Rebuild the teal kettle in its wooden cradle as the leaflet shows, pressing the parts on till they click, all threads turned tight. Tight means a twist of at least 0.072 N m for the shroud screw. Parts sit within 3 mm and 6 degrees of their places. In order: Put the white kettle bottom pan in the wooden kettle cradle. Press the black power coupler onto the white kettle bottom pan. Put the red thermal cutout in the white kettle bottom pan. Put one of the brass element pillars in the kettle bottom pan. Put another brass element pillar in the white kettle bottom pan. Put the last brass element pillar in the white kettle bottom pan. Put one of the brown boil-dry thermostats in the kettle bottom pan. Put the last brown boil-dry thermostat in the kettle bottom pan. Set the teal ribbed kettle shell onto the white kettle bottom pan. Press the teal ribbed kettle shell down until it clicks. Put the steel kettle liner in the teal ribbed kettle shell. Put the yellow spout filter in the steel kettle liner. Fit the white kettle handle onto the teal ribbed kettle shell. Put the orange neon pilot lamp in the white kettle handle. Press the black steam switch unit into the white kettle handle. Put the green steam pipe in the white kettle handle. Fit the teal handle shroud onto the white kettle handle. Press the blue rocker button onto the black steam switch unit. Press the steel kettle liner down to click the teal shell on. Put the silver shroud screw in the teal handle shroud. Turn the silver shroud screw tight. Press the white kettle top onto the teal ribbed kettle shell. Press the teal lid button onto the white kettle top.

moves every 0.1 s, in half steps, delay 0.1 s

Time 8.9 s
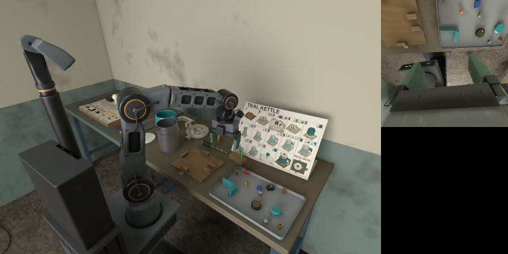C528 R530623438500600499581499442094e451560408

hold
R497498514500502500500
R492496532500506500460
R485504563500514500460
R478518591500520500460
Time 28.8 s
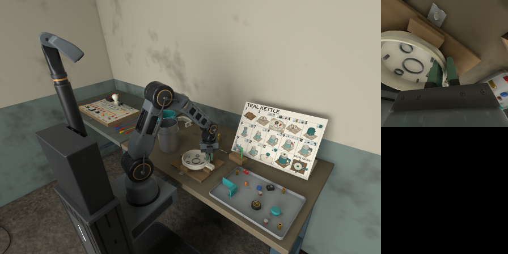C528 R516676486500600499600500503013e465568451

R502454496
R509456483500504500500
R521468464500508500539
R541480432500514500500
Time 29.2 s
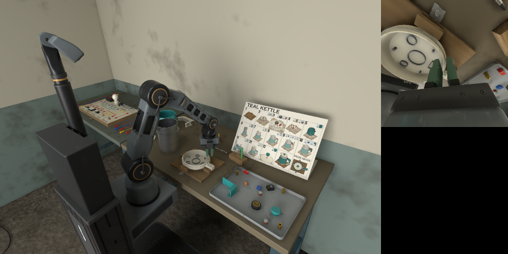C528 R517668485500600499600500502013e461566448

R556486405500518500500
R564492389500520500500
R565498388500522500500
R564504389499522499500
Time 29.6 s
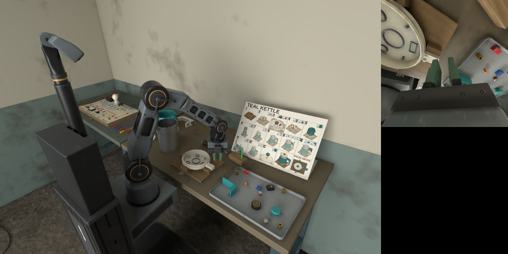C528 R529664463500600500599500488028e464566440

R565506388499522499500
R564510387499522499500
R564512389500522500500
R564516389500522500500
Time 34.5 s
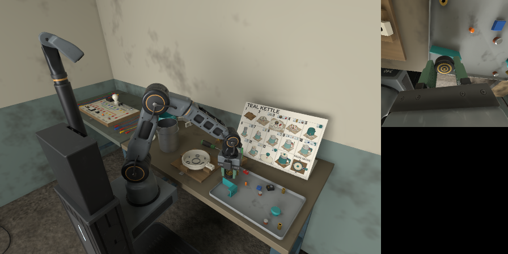C528 R533663440501600500593499462038e465566433

R421498600501490501500
R419502601500490500500
R421506600500490500500
R420508599501490501500
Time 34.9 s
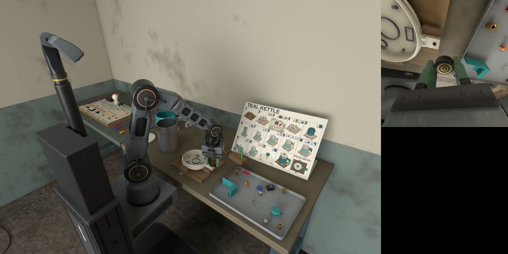C528 R517663461501600499595499469038e454562437

R420514599501490501500
R424520595501492501500
R442526573501494501500
R463528548501496501500
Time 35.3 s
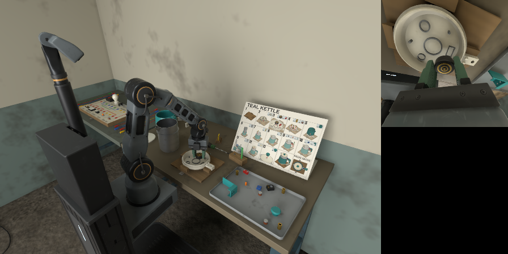C528 R501667481501600499597499476038e449562441

R481518523
R494508508
hold
hold
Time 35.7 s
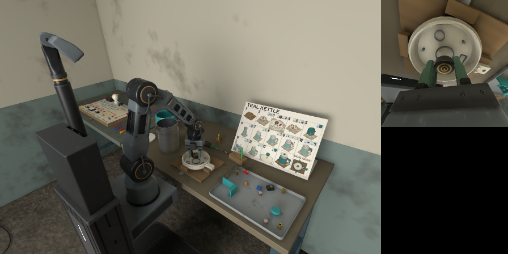C528 R497670485500600500597500477038e450562444

hold
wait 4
R501512501
R501526501
R501530501
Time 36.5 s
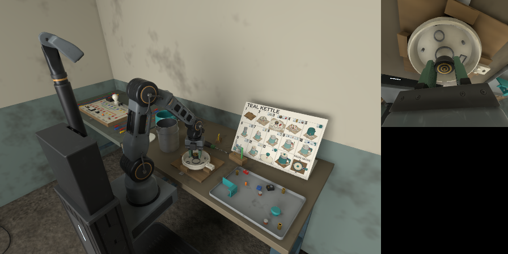C528 R498672485500600500597500477038e452563446

R500526500
R500520500
R500516500
R500512500
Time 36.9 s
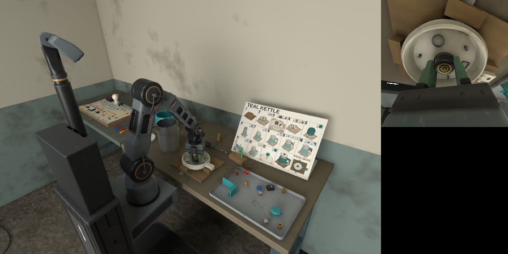C528 R498676485500600500597500477038e454564448

R500512500
R500514500
R500520500
R500524500
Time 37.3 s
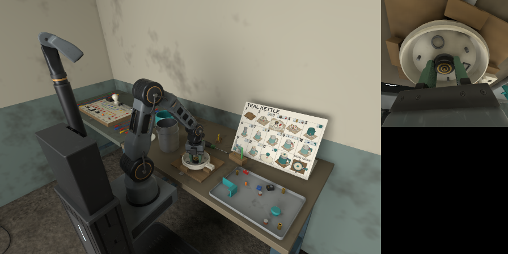C528 R498677486500600500597500477038e455564449

R500528500
hold
hold
R500514500
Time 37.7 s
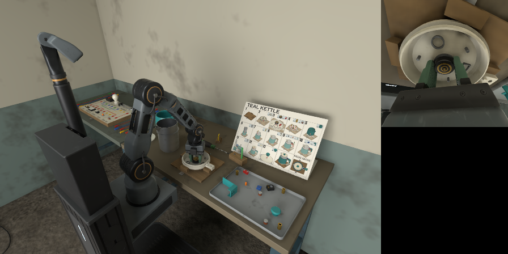C528 R498678485500600500597500477038e455564449

R500504500
R500500500
R500500500500500500510
R500500500500500500505
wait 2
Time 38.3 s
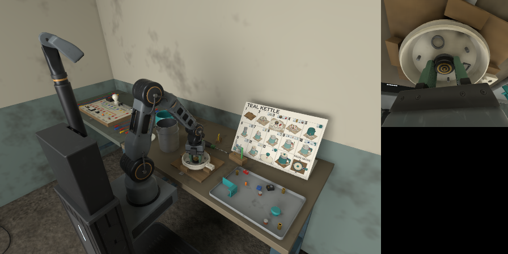C528 R498678485500600500597500477038e455564448

hold
hold
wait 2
R500490500
R500480500
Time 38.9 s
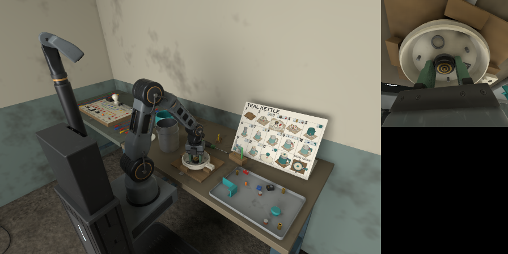C528 R498677485500600500597500477043e455564449

R500470500
R504466499
R517466492500504500500
R539468483499512501487
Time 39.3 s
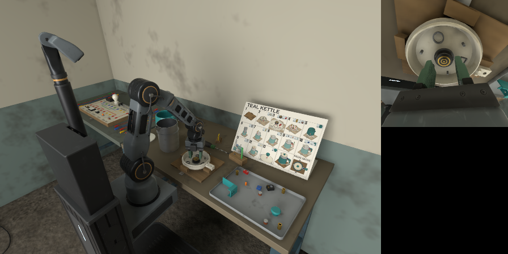C528 R498671485500600500597500477043e452563446

R573472468499522501500
R605478455500530500500
R620488447500536500500
R622494447500538500500
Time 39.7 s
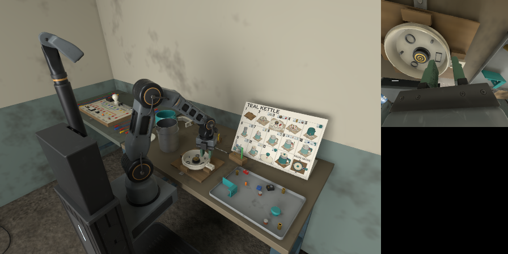C528 R515665477500600500592500460030e456563444

R622502447499536499500
R624508446499536499500
R624516446499536499500
R617522449500536500500
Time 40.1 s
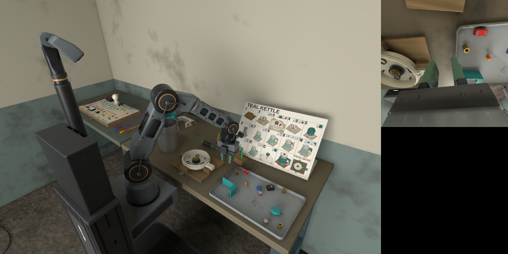C528 R541666466499600500578500437030e471570444

R588530460500528500500
R556534475500518497500
R526522490
R509508498
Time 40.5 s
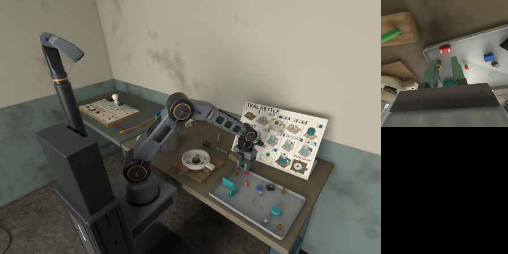C528 R557672458500600500565500424030e485579442

hold
hold
hold
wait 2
R501500501500484500500
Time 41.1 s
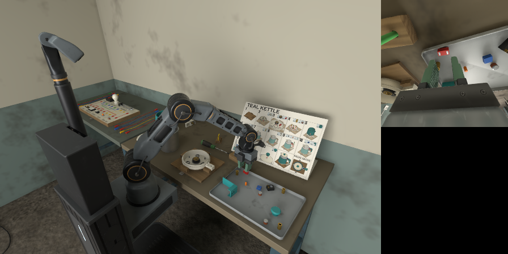C528 R558672458500600500565500424030e486579442

R503500503500466500494
R504502504500442500500
R504502504500424500500
R503500503500414500500
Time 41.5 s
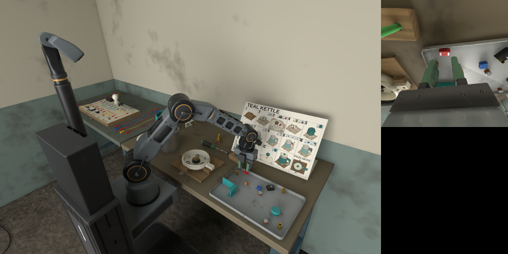C528 R558672458500600500581500442030e486580443

R503500503500412500500
R504500502499412499500
R504502502499414499500
R504500504500414500500
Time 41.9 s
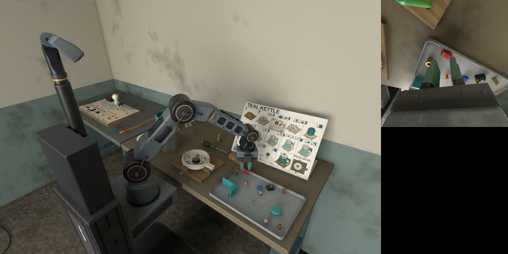C528 R559672459500600500600500501024e487581443

R504500504500416500500
R503502503500432500500
R503502503500452500500
R503500503500474500500
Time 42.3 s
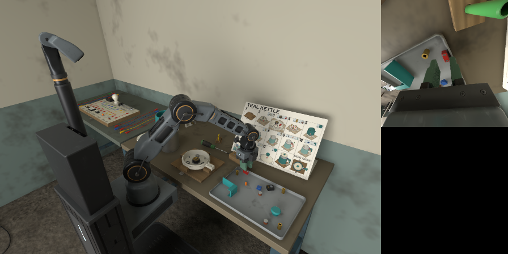C528 R560673459500600499583500556024e488581443

hold
hold
hold
hold
hold
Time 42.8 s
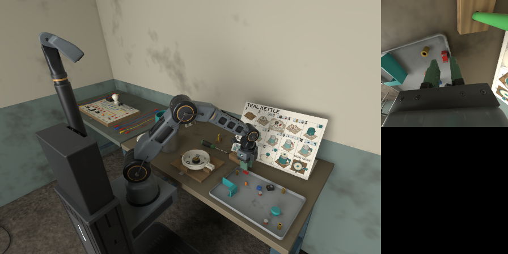C528 R560673460500600499576500565024e488582444

hold
R501514499501502499500
R503528497
R502532496
R499526499
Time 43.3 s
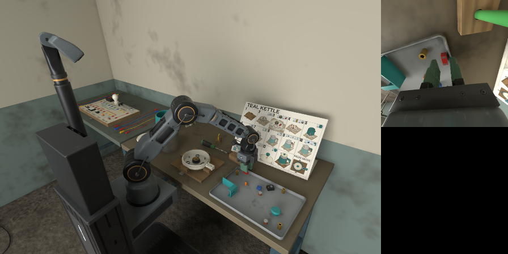C528 R560676460500600500576500565024e489582444

R500516500
hold
R500500500
hold
R500500500500500500495
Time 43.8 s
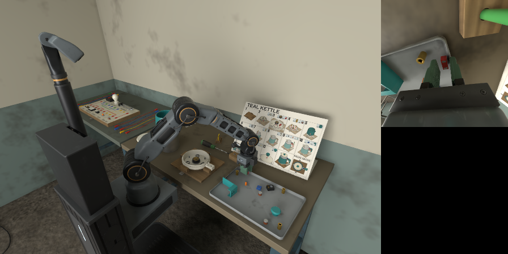C528 R560679459500600500576500565024e490584444

hold
hold
hold
R500500500500500500495
hold
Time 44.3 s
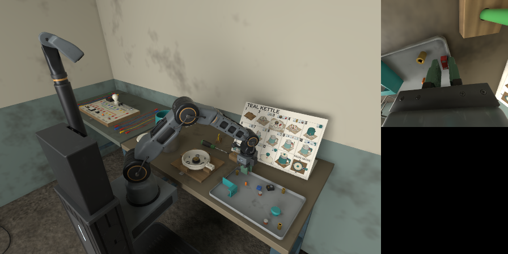C528 R560679459500600500576500565019e490584444

R500500500500500500496
hold
R500500500501500501497
hold
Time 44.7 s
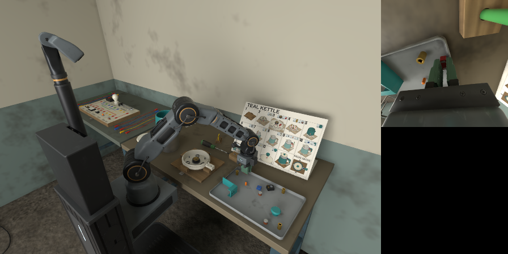C528 R560679459500600500576500565012e490584444

R500500500500500500497
hold
hold
R500490500
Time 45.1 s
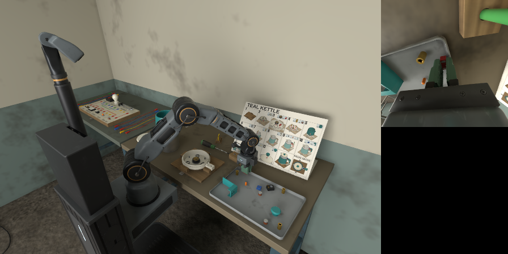C528 R560679459500600501576500565011e490584444

R500480500
R499470496
R498472489
R490486466
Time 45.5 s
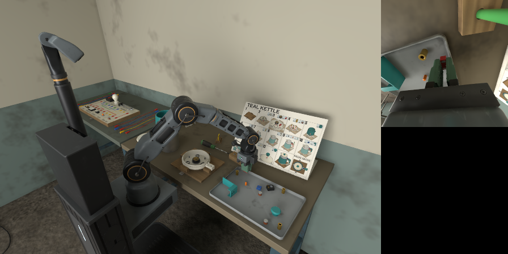C528 R560675459500600500576500565011e489582443

R485502446
R485510446
R490512463
R494516481
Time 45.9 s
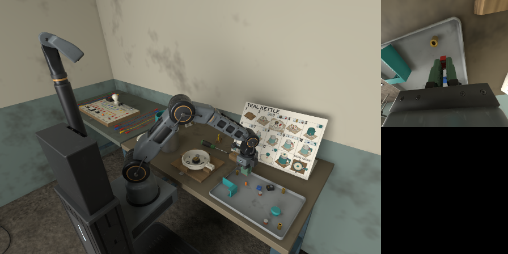C528 R558675450500600501576499565011e487580439

R499518493497500500500
R500518500
R500512503
R500506500
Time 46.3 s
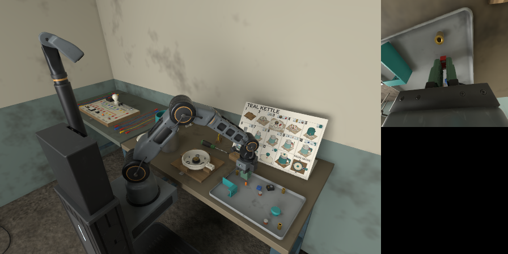C528 R557678448500600499576500565011e488581439

hold
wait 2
R500500500500500500508
hold
hold
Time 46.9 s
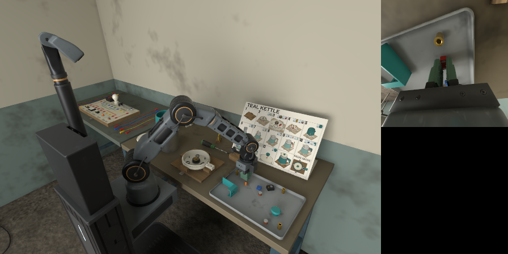C528 R557679448500600499576500565011e488581439

hold
hold
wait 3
R500490500
R500480500
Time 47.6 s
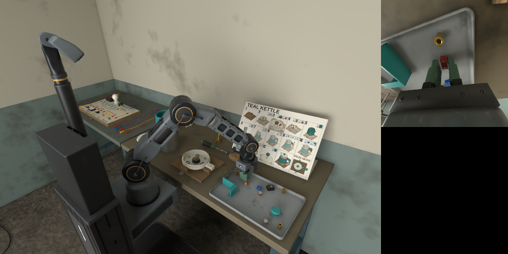C528 R557678448500600499576500565019e488580439

R500472500
R499470501500500500505
R500480500
R500496500
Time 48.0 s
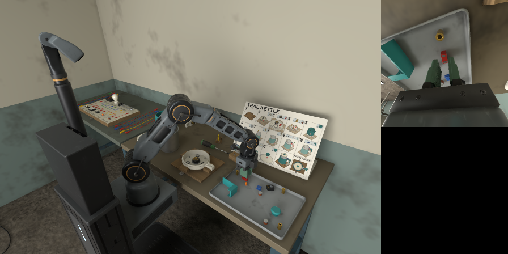C528 R557673448500600499576500565019e486579438

R500506500
R500506500
hold
R500502500
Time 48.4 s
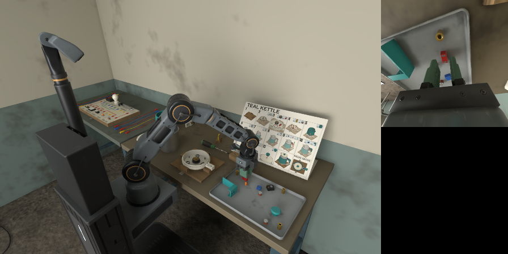C528 R557674448500600499576500565024e486579438

hold
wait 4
R499514499501500501500
R497528500
R499534499
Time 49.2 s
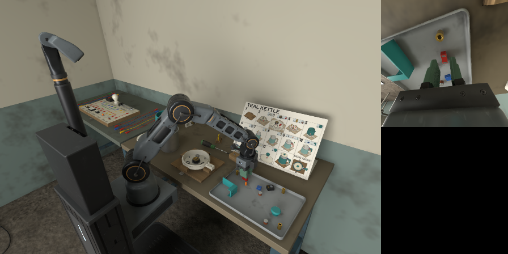C528 R557675448500600500576500565024e486579438

R500528500
R500514500
hold
R500500500
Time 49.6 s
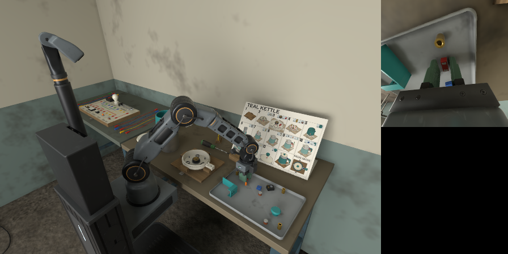C528 R557681448499600500576500565024e489581438

R500500500500500500476
hold
hold
hold
hold
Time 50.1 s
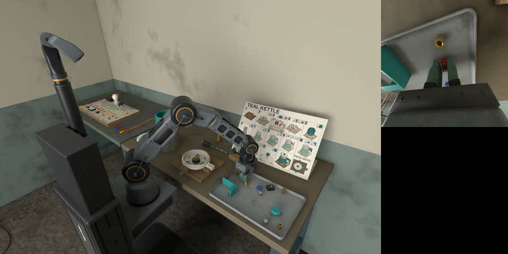C528 R557680448500600500576500565011e488581439

hold
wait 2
R500490500
R499478501
R493464504501504499500
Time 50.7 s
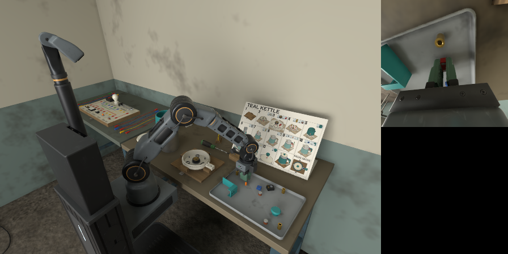C528 R556678448500600500576500565011e488580438

R483452511500514500500
R452442528500540500500
R422440545500564500500
R400452557500580503500
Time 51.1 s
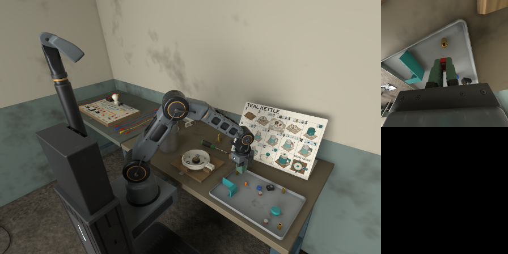C528 R550669452501600500588499548011e481575439

R391470562500588503500
R387488563500592503500
R386498565501592501500
R387512563501592501500
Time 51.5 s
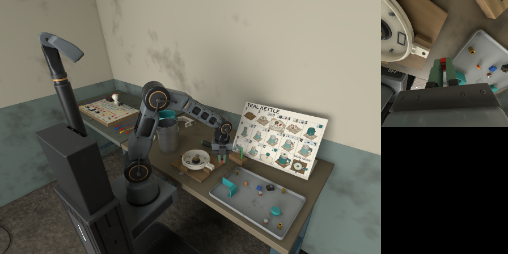C528 R527663465500600500599499486011e463566441

R393522561500588503500
R417530546500568503500
R449532531501542501500
R477522513501520501500
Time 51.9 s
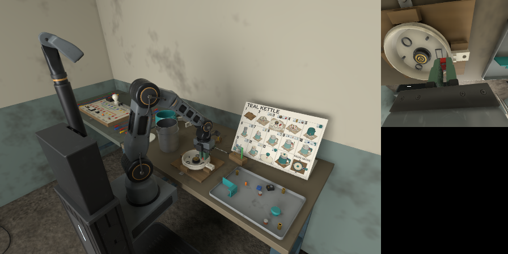C528 R508668476500600500577499437011e453563442

hold
hold
R500500500500500500500
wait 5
R500514500
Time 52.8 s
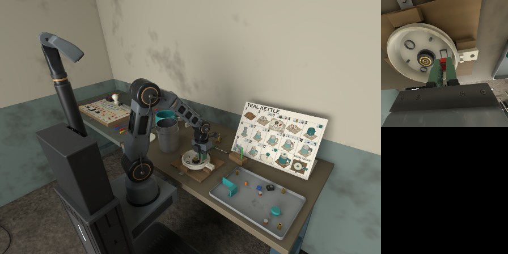C528 R506670477500600500574500432011e453563443

R501528501
R501532501
R500526500
R499518499
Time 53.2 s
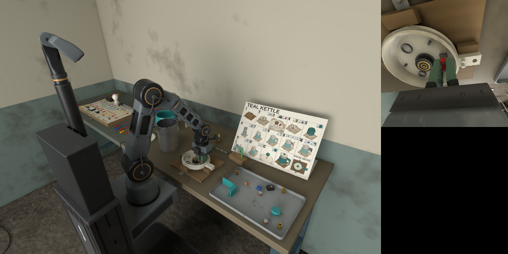C528 R506674478500600500574500432011e456564445

R500514500
R500510500
R501514501
hold
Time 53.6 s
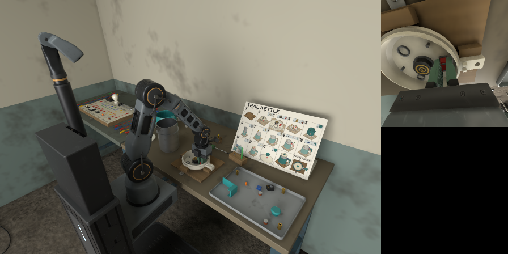C528 R506676477500600500574500432011e458564446

hold
R501504501
R501492501
R500482500
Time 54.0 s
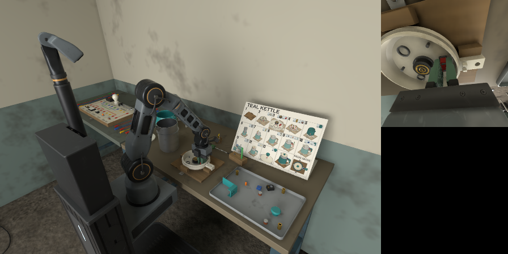C528 R506676477500600500574500432011e458564446

R499476499
R500484500
hold
hold
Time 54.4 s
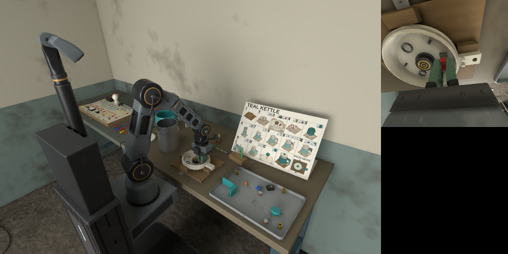C528 R506673477500600500574500432011e455564444

hold
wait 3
R500512500
R497522500
R499522501
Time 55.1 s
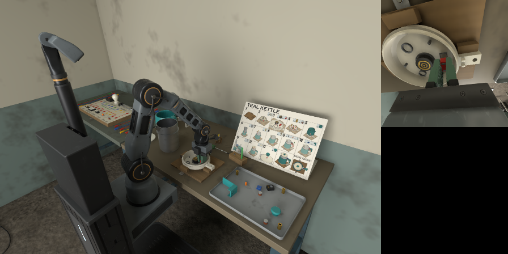C528 R506674478500600500574500432011e456564445

R500514500
R500510500
R500512500
hold
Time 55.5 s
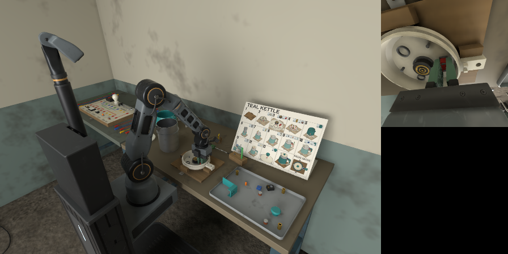C528 R506677478500600500574500432011e458565446

hold
R500500500500500500500
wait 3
R501500501500500500510
R501500501500500500505
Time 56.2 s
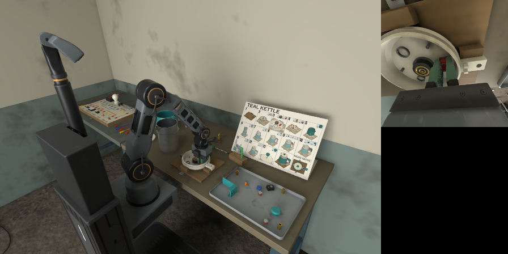C528 R506677478500600500574500432011e458565446

hold
hold
hold
hold
R499492499
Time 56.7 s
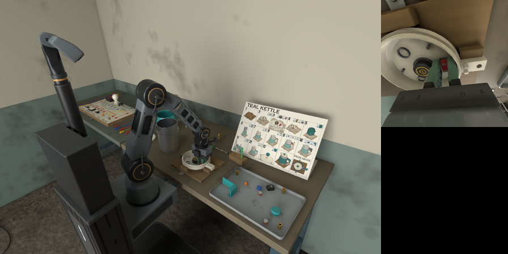C528 R506677478500600500574500432016e458565446

R499484499
R499474499
R503468497
R517466489
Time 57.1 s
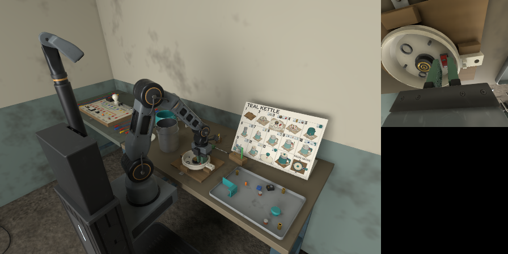C528 R506673478500600500574500432016e456564445

R538470479500500500510
R570476460
R596482444
R609488435
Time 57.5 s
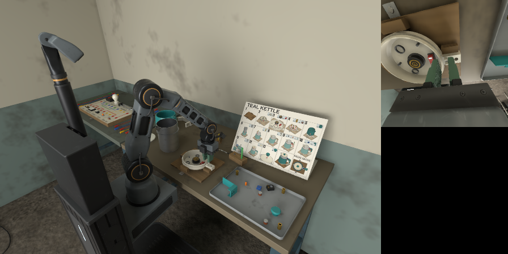C528 R516667471500600501574500432023e456563442

R610492434499502501500
R610494434
R612498432
R612500432
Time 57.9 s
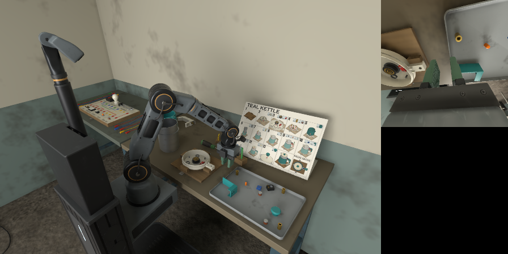C528 R539665457499600500573501432026e469568440

R612502435
R612504435
R613508434
R612510432
